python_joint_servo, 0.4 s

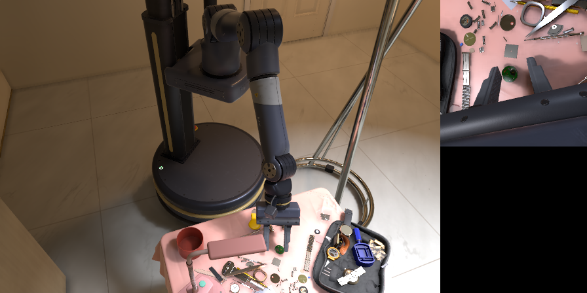R joints 49 74 62 -30 14 -133, 480 -521 646, 25 -47 -85, -92 -38 -6, 40. Torso joints 416. Camera 519 -961 1448, -30 63 -71, 90 44 0
arm.servo_j([0.852, 1.295, 1.082, -0.517, 0.251, -2.329])
arm.gripper.move(0.040)
torso.move(0.416)

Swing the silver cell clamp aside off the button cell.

arm.servo_j([0.856, 1.276, 1.032, -0.239, 0.375, -2.747])
